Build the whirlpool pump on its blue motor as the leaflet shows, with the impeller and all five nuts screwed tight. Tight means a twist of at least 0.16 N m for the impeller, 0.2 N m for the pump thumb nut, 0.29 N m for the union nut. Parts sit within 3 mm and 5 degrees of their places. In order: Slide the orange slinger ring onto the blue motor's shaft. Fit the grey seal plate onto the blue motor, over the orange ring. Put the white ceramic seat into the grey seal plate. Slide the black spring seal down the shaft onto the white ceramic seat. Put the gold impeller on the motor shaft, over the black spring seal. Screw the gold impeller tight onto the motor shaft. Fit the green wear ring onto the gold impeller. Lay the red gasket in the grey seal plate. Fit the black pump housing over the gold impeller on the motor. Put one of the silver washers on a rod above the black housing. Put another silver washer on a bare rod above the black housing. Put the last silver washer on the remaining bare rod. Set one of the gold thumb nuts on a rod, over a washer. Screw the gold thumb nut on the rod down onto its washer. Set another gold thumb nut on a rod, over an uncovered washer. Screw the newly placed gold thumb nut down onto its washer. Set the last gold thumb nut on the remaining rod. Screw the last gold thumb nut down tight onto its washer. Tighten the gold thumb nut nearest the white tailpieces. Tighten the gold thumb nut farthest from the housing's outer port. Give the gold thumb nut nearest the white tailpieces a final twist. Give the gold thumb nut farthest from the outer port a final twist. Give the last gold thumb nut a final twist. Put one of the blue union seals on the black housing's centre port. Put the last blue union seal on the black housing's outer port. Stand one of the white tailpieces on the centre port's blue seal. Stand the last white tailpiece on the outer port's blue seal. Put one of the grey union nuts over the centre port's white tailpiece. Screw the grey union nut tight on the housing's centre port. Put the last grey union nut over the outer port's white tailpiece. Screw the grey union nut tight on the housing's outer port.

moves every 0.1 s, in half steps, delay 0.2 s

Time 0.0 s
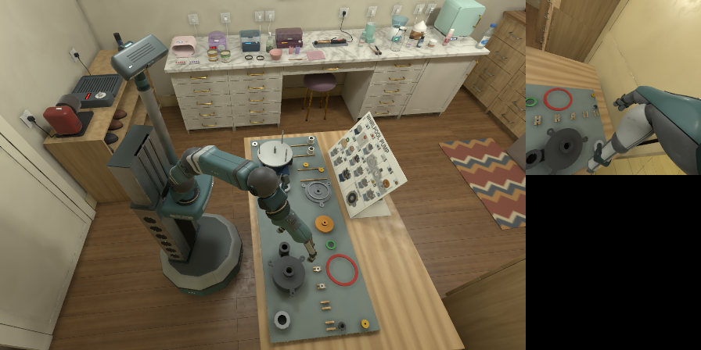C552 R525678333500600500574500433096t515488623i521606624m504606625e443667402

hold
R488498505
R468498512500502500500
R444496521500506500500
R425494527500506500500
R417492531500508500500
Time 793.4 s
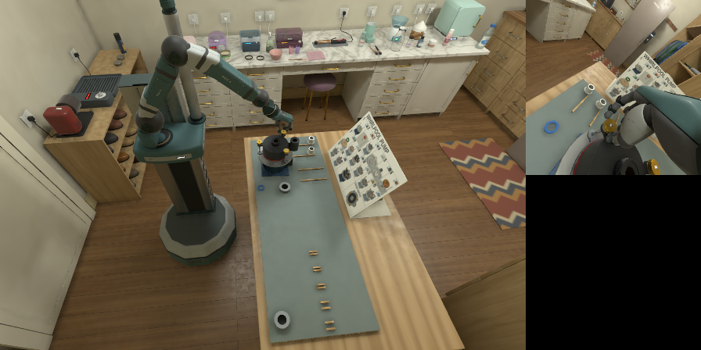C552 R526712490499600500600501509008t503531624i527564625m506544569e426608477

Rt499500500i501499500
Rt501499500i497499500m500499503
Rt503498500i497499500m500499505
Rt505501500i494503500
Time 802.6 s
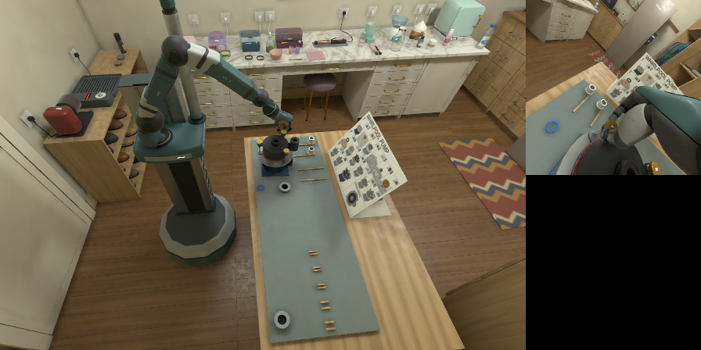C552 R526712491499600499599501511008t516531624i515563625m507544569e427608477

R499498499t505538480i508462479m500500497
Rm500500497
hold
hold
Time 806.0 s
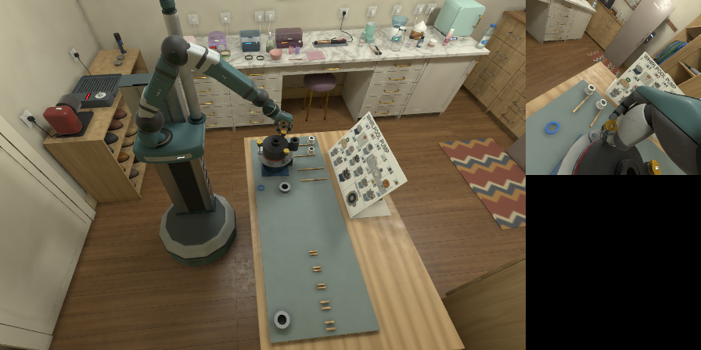C552 R526712491500600500600500510015t516527624i515569625m507545563e426607477

Rm499500506
hold
hold
hold
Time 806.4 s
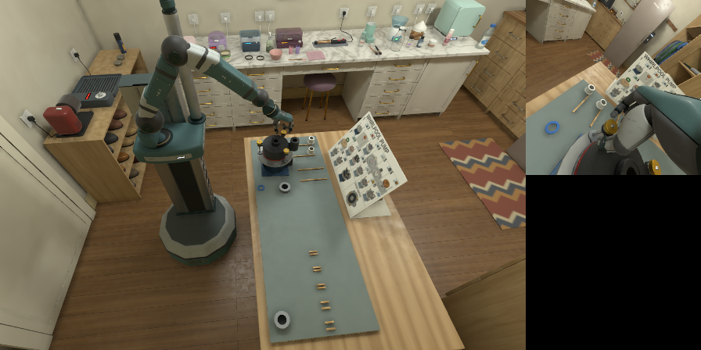C552 R526712491500600500600500510027t515518624i515575625m506544571e426607477

Rm500500501
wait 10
R500500503497494500500
R498500504494492500500
hold
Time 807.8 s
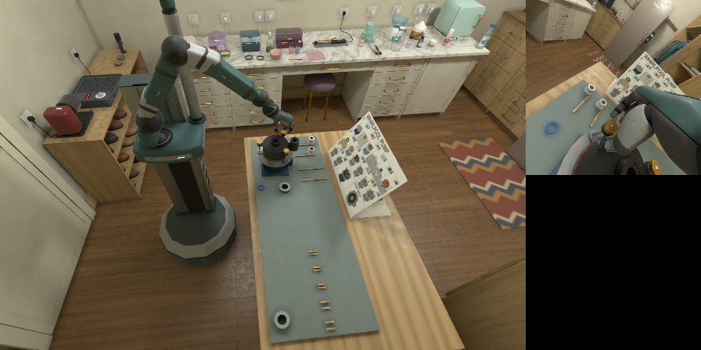C552 R526712491500600500599500510026t515518624i515575625m506544574e426607477

hold
R500498500
hold
hold
Rt500504500i500495500
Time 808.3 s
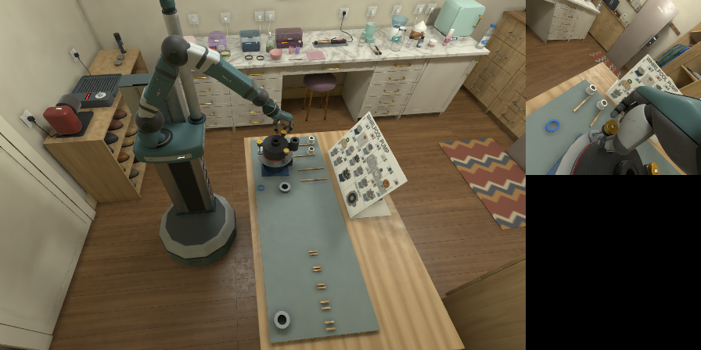C552 R526712491500600498599501513026t515518624i515575625m506544574e426607477

hold
Ri500495500
Rt500503500i500495500
Ri500495500
Rt500503501i500495500
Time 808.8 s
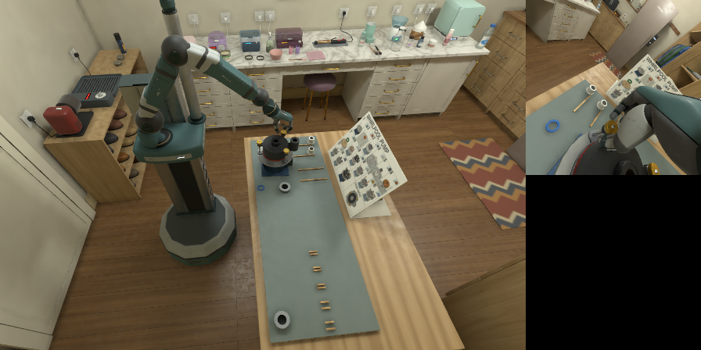C552 R526712491500600498599501513021t516522624i515571625m506544574e426607477

Rt500503501i500495500
Rt499504500i500495500
Rt499506500i499499500
Rt500506500
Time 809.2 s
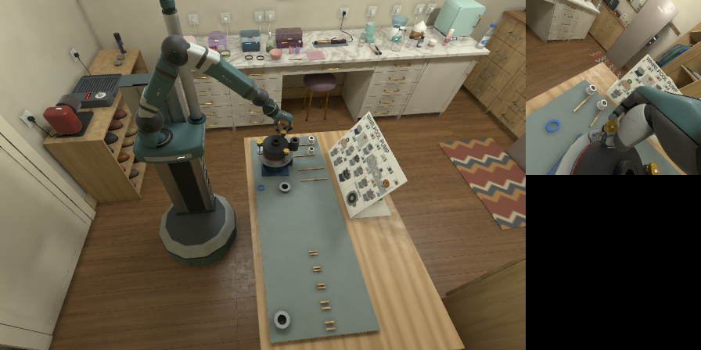C552 R526712491500600498599501513016t516524624i516566626m506544574e426607477

Rt500505500
Rt500501499i500497499
Rt501513495i503483495m500500498
Rt503527489i505471488m500500497
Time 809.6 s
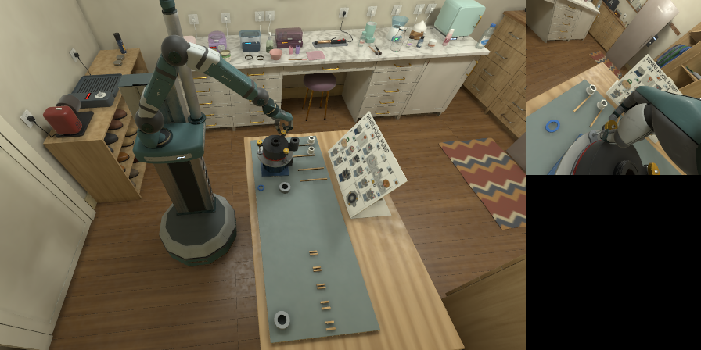C552 R526712491500600498599501513010t515530625i515566626m506544574e426607477

Rt504537483i507462481m500500497
Ri506463480m500500497
Rt503535481i504466479m500500497
R502498490i505473483m500500497
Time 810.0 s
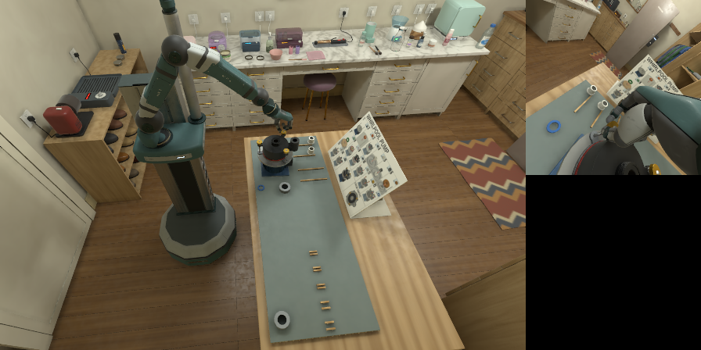C552 R526712493500600498599501514000t519541621i519551622m506544571e426608478

R500498492t502529483m500500497
R500498494t496496504i498506504m500500505
R500498494t496497504
R500498494500500500500t496497504i499504503
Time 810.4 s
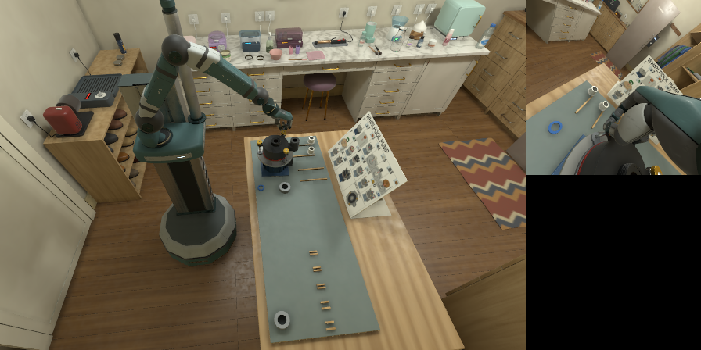C552 R526712493500600498599501514000t519543621i517551622m506544568e426608478

R500500494t497501501i500500501
R500502497
R500502497t498503499i500497500
Rt500520491i503483492m500500498
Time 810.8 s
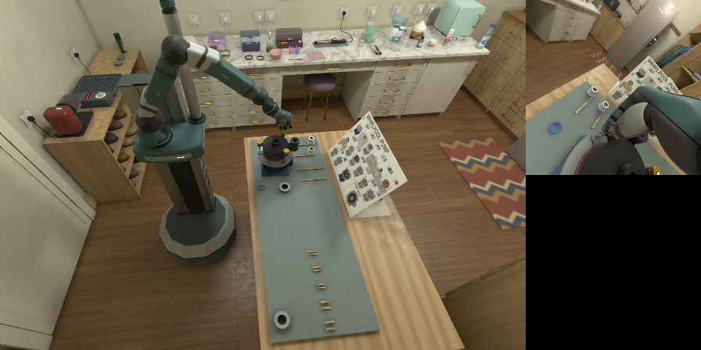C552 R526711493500600498599501514000t518542625i517553625m506544574e426607478

R500500497t502535481i506469481m500500497
R500500497t504542474i509463474m500500497
Rt503538476m500500497
R499500499500500500500i508464475m500500497
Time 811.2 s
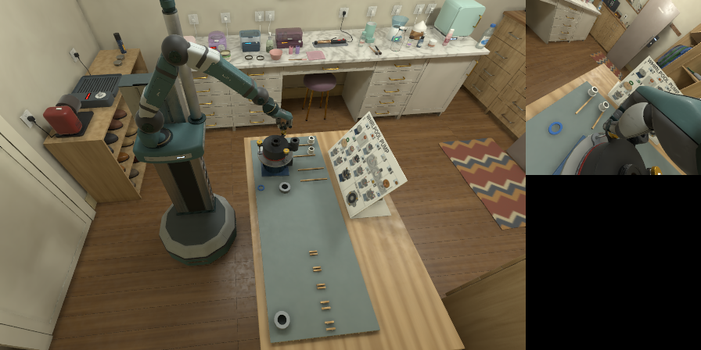C552 R526711493500600498599501514000t518545623i517551625m506544572e426607478

Rm500500497
Rm500500497
R499500499t498534478m500500497
Rt497533478m500500497
Rm500500497
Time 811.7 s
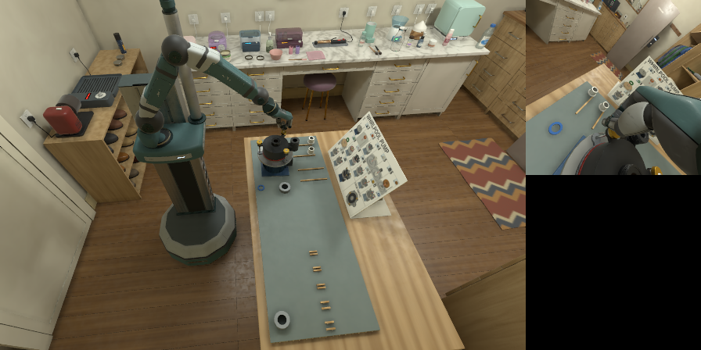C552 R526711493500600498599501514000t524549622i517551625m506544568e426607478

Rt494525483i506473481m500500497
R500498500m500501498
Rt496524484i506474482
Rt494518488i504480486m500500501
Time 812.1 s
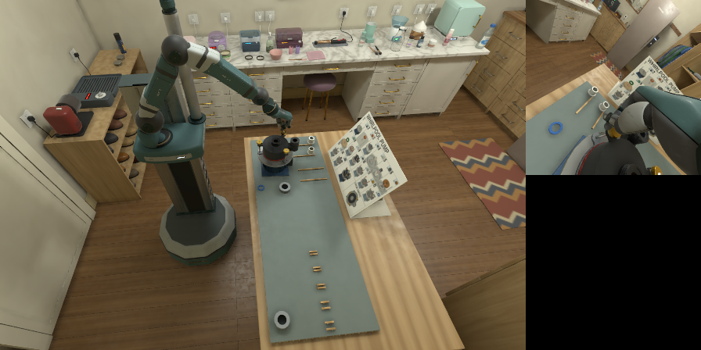C552 R526712493499600498599501514000t528557619i518543621m506544564e426608478

Rt492495500i500501498m500501504
Rt488470505i497524504m500500506
Rt488464506i497531505m500499506
R500500500t488466507m500499504
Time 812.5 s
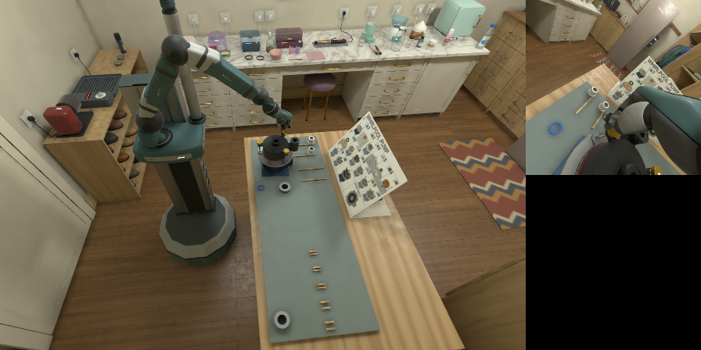C552 R526711493500600498599501514000t528555619i518544620m506545564e426607478

Rt492480503
Rm500500502
Rm500499504
hold
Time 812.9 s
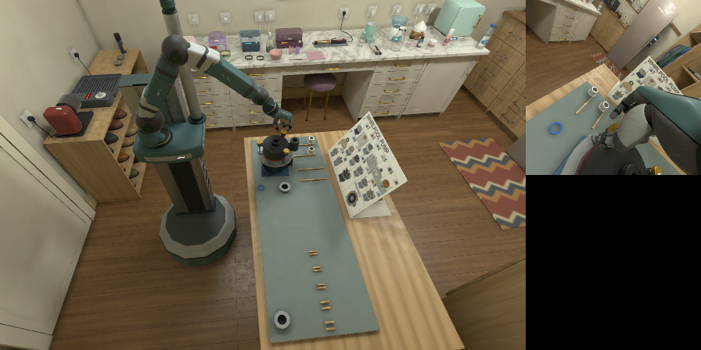C552 R526711493500600498599501514023t517521625i515574625m506544570e426607478

hold
hold
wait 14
R499500496506508500500
R500500494
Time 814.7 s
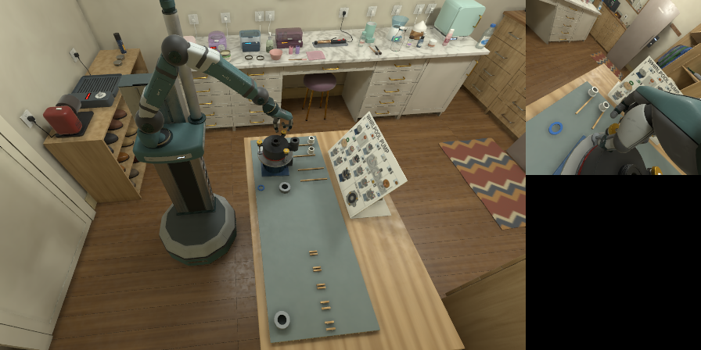C552 R526711493500600498599501514025t515519625i515575625m506543574e426607478

R500500497503504500500
hold
hold
hold
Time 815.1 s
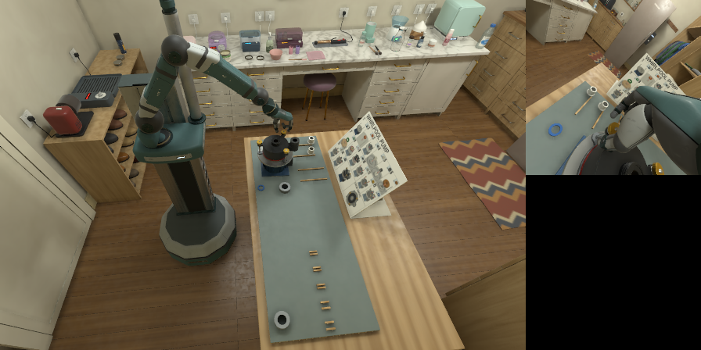C552 R526712493499600501600501510025t515519625i515575625m506543574e426607478

Rt500507500i500495500
hold
Rt500507500i500495500
Rt500506500i500495500
Rt500506500i500495500
